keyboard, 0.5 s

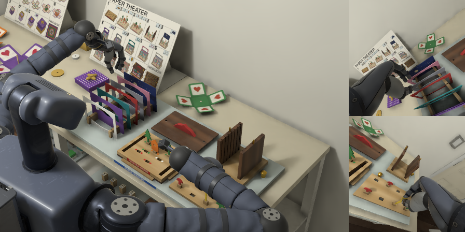R 91 1150 1107, 4 100 5, 74 -6 67, 0, tips 15 39 124, 16 53 125, 6 44 72, -10 40 64, -21 39 58. L -224 1055 1603, 0 100 0, -66 0 -75, 16, tips 15 -31 124, 23 -63 125, 6 -62 125, -10 -40 66, -21 -39 59. Base. Camera 2066, 0 62 78, 100 1 0

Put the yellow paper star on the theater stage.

R> a13 r75 w26 middle 0 0 -5 ring 0 0 -5 little 0 0 -4 L> x1
